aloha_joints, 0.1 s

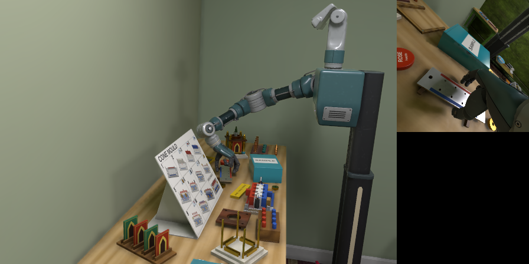R joints 69 18 -98 64 -80 98 38, 478 -71 34, 0 -1 -100, -99 -16 0, 65, tips 15 7 125, 23 87 126, 6 87 126, -10 40 66, -21 40 59. Torso joints 766. Base. Camera 259 1567 617, 21 -95 -24, -97 -22 3
[1.212, 0.315, -1.703, 1.123, -1.388, 1.717, 0.666, 0.68, 0.015, 0.007, 0.125, 0.023, 0.087, 0.126, 0.006, 0.087, 0.126, -0.010, 0.040, 0.066, -0.021, 0.040, 0.059, 0.766, 0.000, 0.000, 0.000]

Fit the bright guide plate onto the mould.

[1.197, 0.306, -1.710, 1.101, -1.398, 1.702, 0.651, 0.60, 0.015, 0.011, 0.125, 0.023, 0.083, 0.126, 0.006, 0.082, 0.126, -0.010, 0.040, 0.066, -0.021, 0.040, 0.059, 0.766, 0.000, 0.000, 0.000]
